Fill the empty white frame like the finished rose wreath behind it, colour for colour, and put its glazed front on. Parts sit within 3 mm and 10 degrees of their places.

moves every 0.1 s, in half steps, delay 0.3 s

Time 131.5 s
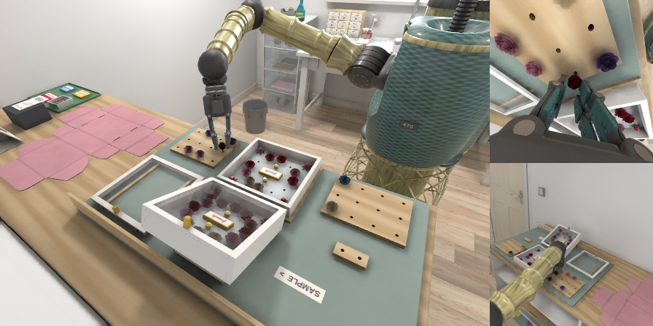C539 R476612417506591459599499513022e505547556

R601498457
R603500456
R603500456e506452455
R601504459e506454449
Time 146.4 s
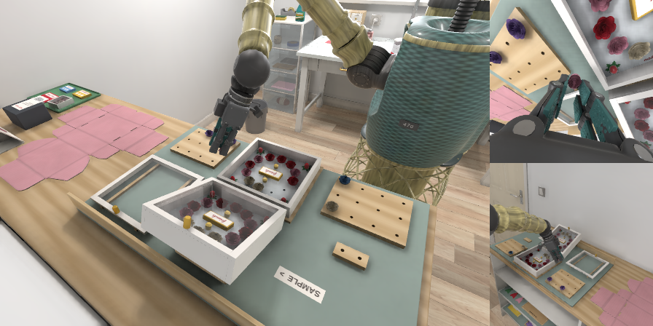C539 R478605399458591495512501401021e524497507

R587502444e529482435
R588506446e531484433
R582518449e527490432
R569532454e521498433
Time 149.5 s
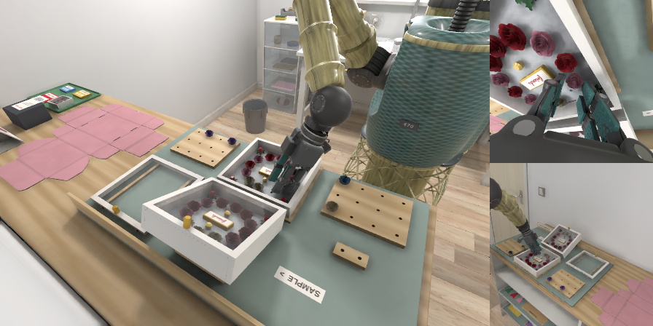C539 R518616373459591495512501401032e536491472

R579476454500536502500e563482427
R587490452500536500503e565488418
R582504455500536500500e560498417
R573514460500538500500e553504421
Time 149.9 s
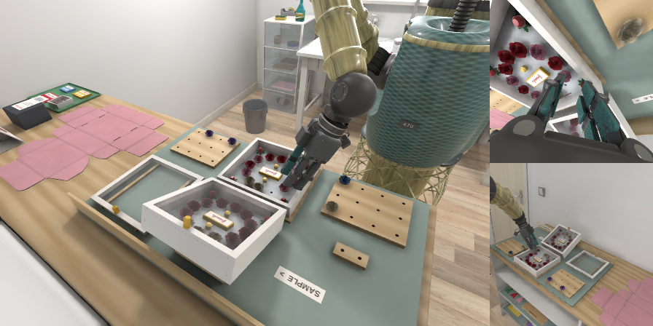C539 R527607368458591502497500400032e542487469

R549522474500536498500
R526524488500534498500
R508514498500520500500
R502504500500506500500
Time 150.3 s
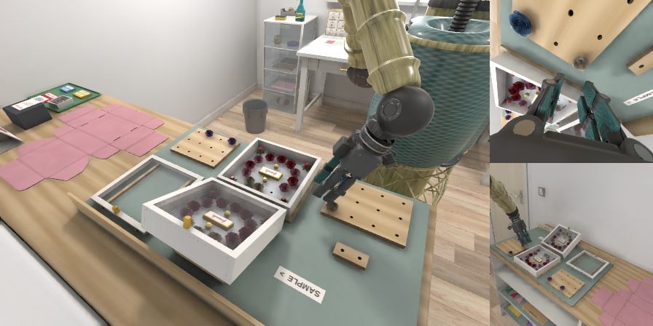C539 R544608359460591513469501405035e556486451

hold
hold
hold
hold
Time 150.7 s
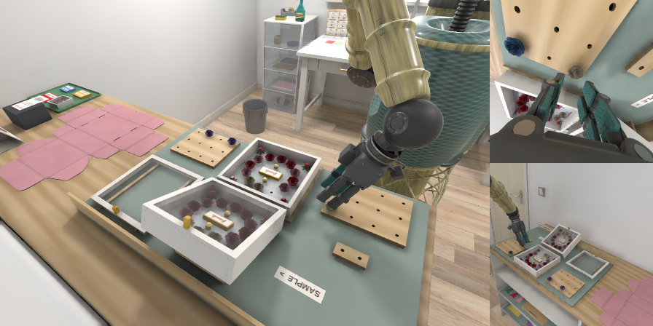C539 R546611358462591518458501409035e559487444

hold
R500518500
R500534500
R500532500e492514485
R500520500
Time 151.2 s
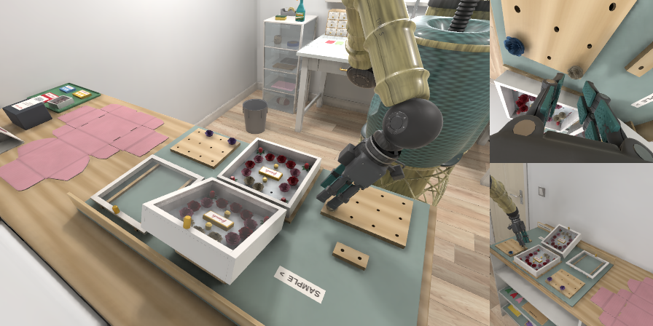C539 R545611358462591518458500409035e559487444

R500510502
hold
hold
R500500500500500500484
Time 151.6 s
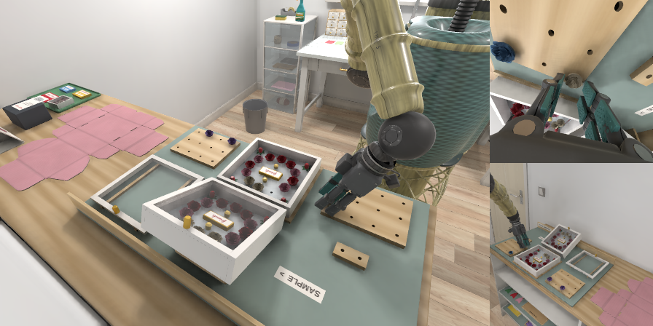C539 R545617358462591518458501409035e558490442

hold
R500500500
hold
R500496500
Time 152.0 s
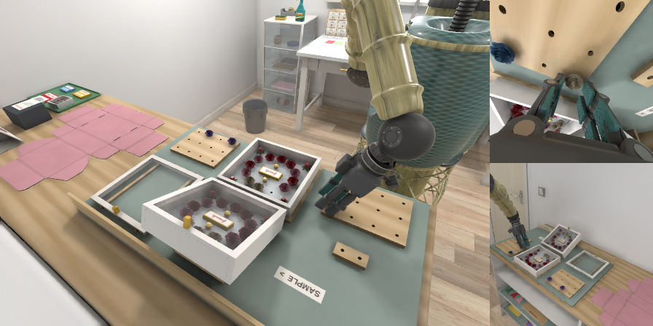C539 R545617358462591518458501409033e558490441

R500480500
R495460503
R470446513e485484541
R444446522e470488553
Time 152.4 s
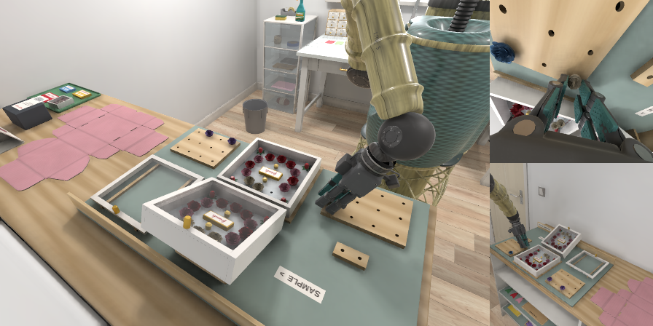C539 R545617358462591518458501409022e558490441

R421462530e464494554
R412480534e460502549
R410496536e457508541
R408508537e457510535
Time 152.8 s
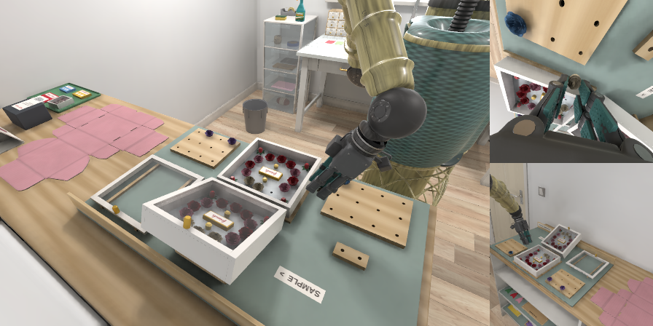C539 R537606362462591518458501409021e556487450

R417522533e461516526
R432532527e466518514
R459534516e478516501
R483530506
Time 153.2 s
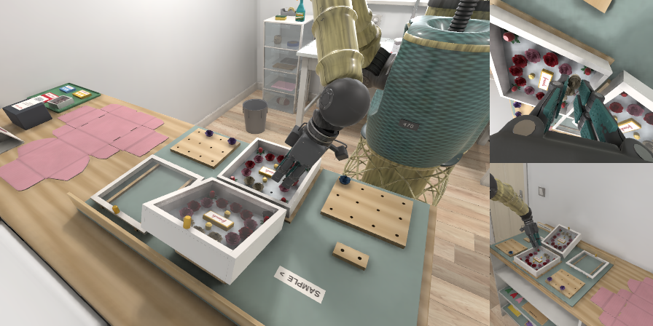C539 R517606370463591518458501409021e546488460

R499518502
hold
hold
hold
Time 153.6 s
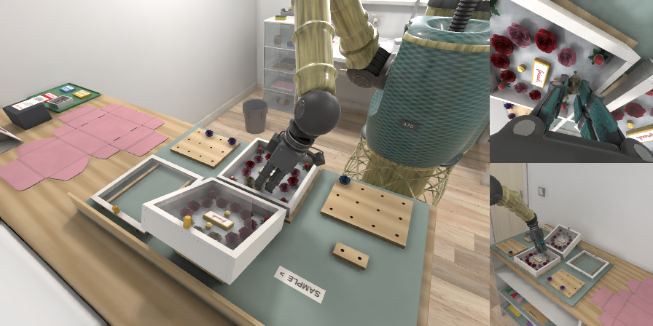C539 R509613373463591518458501409021e541491461

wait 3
R500502500
R500506500
R500508500
R500510500
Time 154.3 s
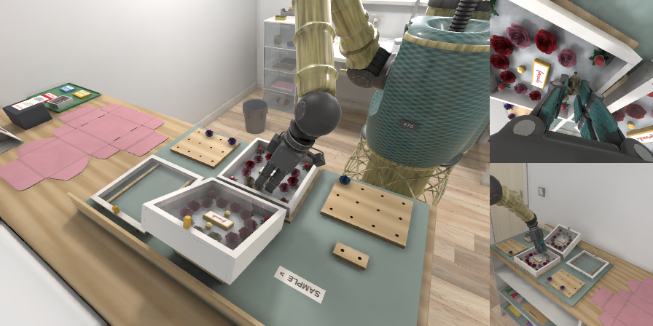C539 R509613373462591518458501409021e541491461

R500512500
R502512500
R502508500
R500502500
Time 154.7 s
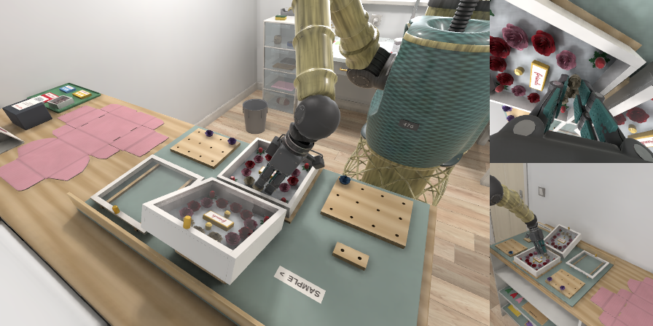C539 R509615373462591518458501409021e541492460

hold
hold
R500500500500500500511
hold
hold
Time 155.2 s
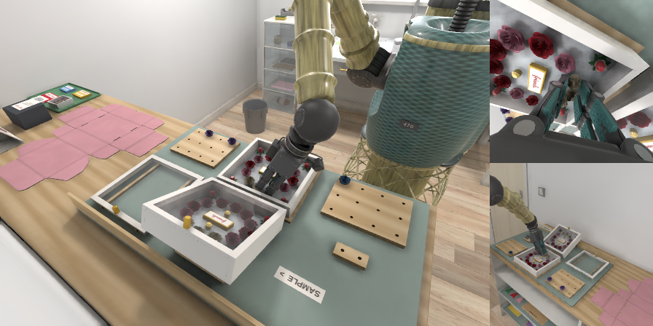C539 R509617373462591518458501409021e541492459

hold
R502496500
R500478500e499496513
R494456501e498490525
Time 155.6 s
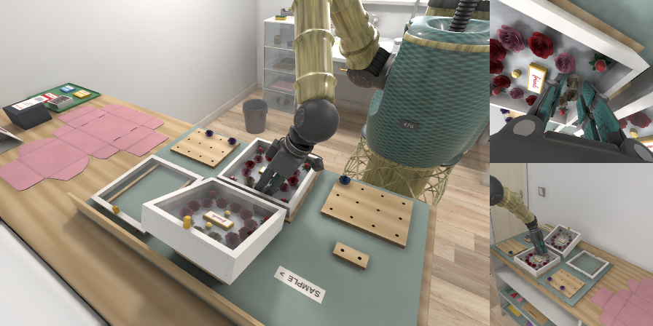C539 R509617373462591518458501409032e541492459

R469442508497502495500e484494545
R441440512495504489500e467504558
R416456518493506487500e453518559
R404474521493506487491e447528552
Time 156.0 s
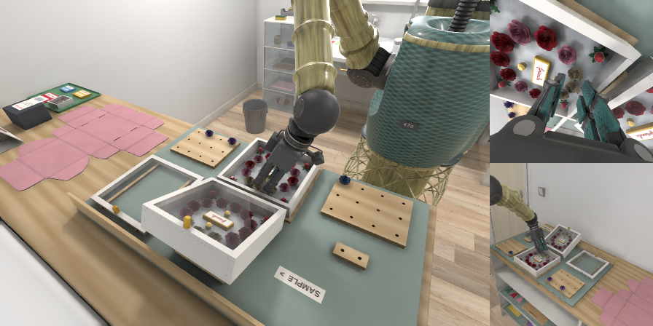C539 R508610373463591518458501409032e540491462

R402488520493504487500e443536545
R399496518493504489500e445540536
R399502514493504489500e448546525
R399504508493504489500e450550514
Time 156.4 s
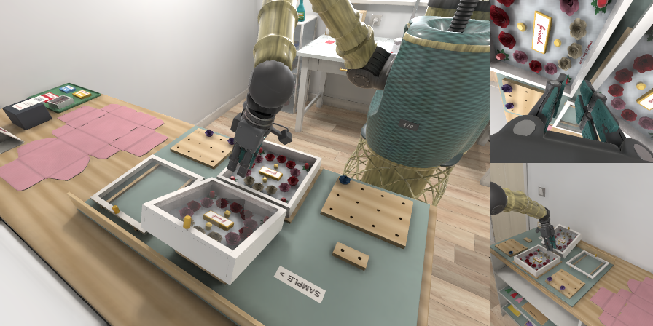C539 R489602377473595514454500411024e531495474

R399506500493504489500e453552503
R399508492493504489500e454556491
R402512485493504487500e457562477
R404514476493504489500e463566466
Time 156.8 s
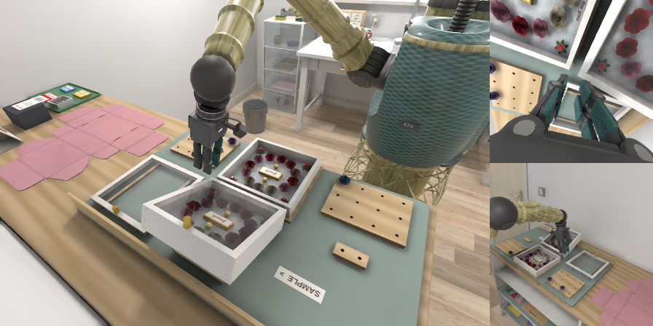C539 R467602380482598510452500413023e519505480

R404516470493504489500e466572453
R409516465493506489500e469576442
R413516464493506489500
R420516466494504491500
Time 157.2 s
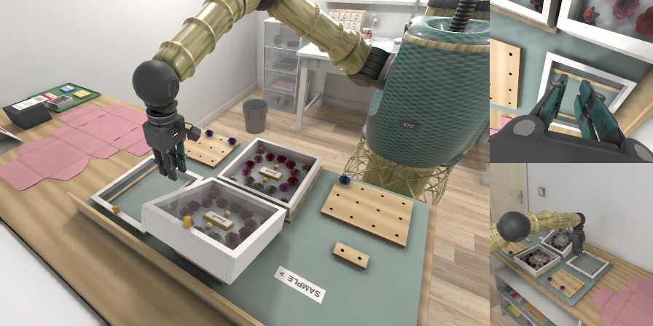C539 R445605377492600506449501414023e510518476

R442512473495502495500
R465508482
R485502491
hold
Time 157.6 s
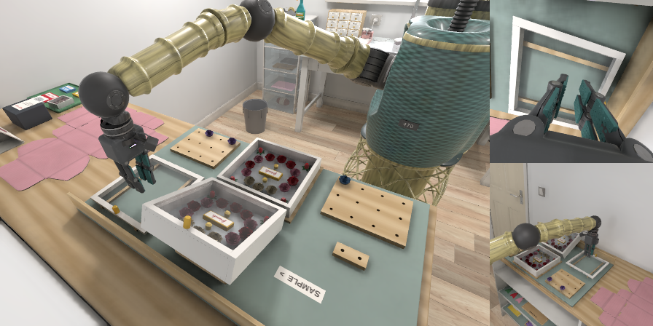C539 R426609370502600501446502416023e504536461

hold
hold
hold
hold
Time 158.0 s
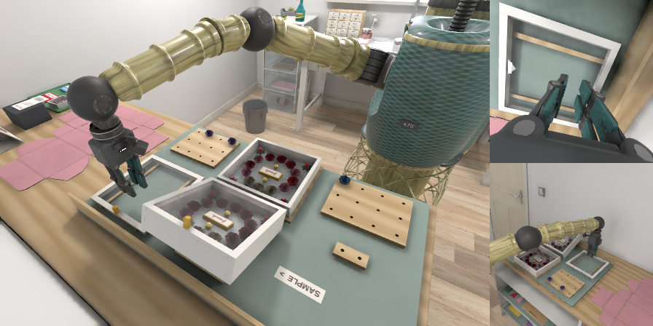C539 R423609368501600500446501416023e504542456

hold
B504500500
B515500500
B528500500
B535500500
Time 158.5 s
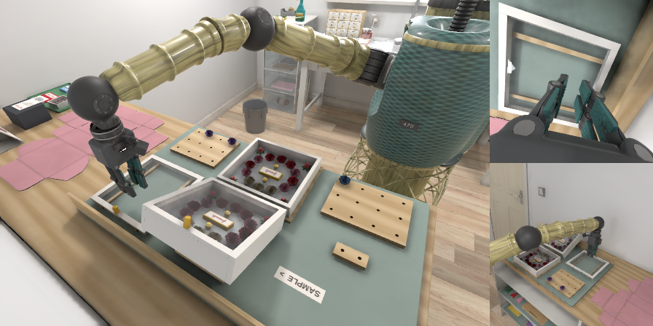C539 R423609368501600500446501416023e504542456

B532500500
B520500500
hold
hold
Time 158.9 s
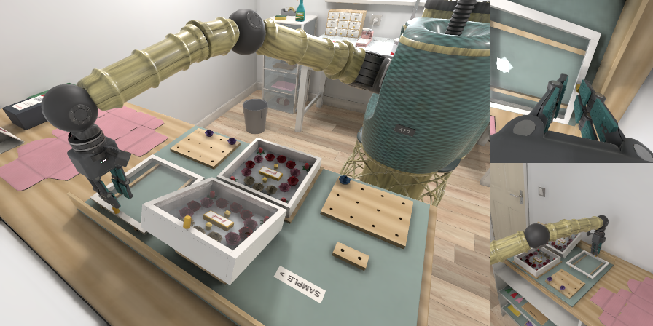C539 R414610358501600500446501416023e497541448

hold
hold
hold
hold
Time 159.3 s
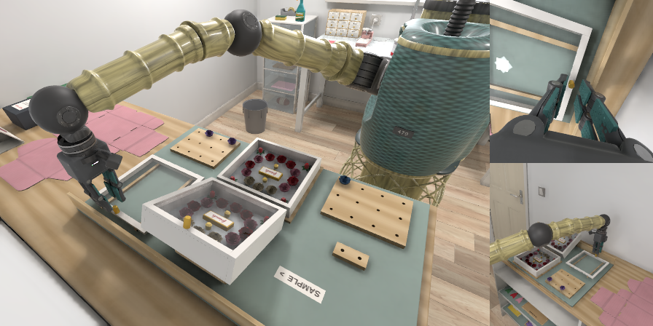C539 R412609357501600500446501416023e494542444

R502496500
hold
hold
hold
